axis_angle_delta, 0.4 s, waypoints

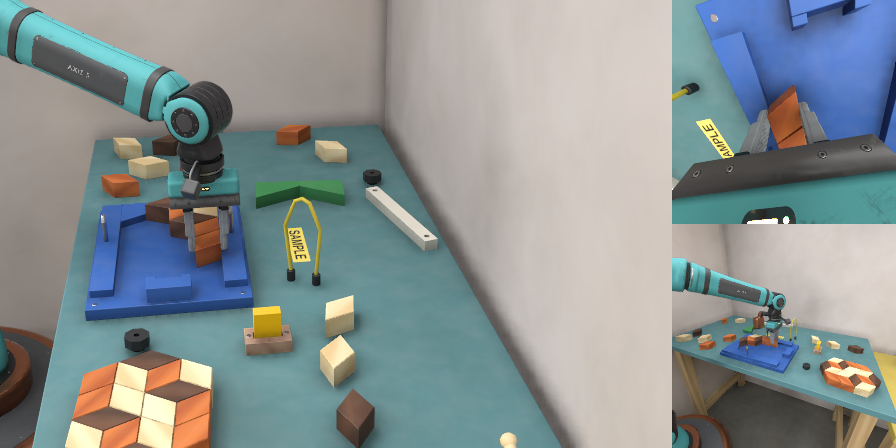R 477 -415 52, 0 0 -100, -96 27 0, 40. Base. Camera 112 -1746 757, 37 82 -44, 91 -41 0

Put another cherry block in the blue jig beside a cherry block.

position: 0.0 0.0 0.0; rotation: -0.90 0.43 0.02 0.5; gripper: 5.5
base: 0.0 0.0 0.0
